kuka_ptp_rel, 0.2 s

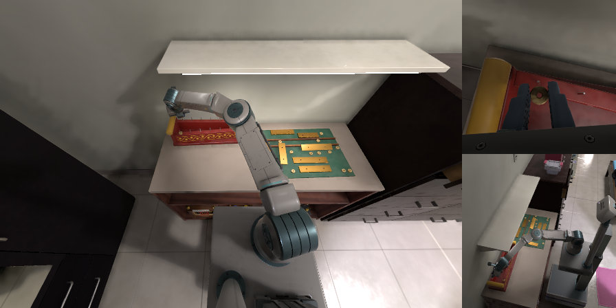R joints -14 77 65 56 90 -58 55, 706 452 148, 48 16 -86, 32 -95 1, 19. Torso joints 536. Base. Camera -5 151 776, 57 0 -82, 1 -100 0

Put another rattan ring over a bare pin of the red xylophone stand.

PTP_REL {A1 -1.65, A2 1.58, A3 0.21, A4 -4.78, A5 0.73, A6 -0.06, A7 -3.14}
GRIP(16.8)
